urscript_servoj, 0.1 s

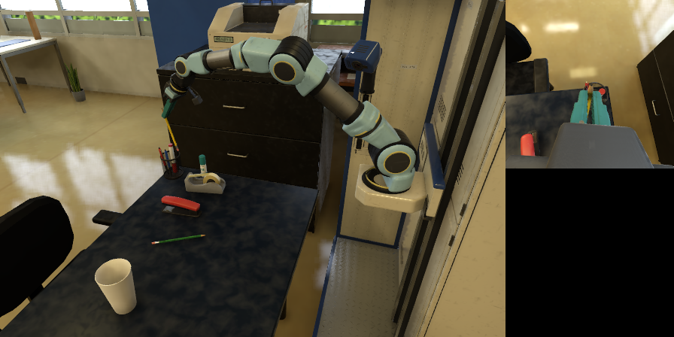R joints 75 44 -29 65 21 41 -2, 130 -919 297, -12 -58 -81, -98 18 1, 6. Torso joints 593. Camera 1123 -205 783, -79 -30 -53, -34 94 -4
servoj([1.3090, 0.7613, -0.5140, 1.1260, 0.3679, 0.7072, -0.0362])
rq_move(237)
set_torso([0.593])

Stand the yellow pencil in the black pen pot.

servoj([1.3033, 0.8154, -0.5641, 1.0834, 0.3697, 0.6021, 0.0457])
rq_move(255)
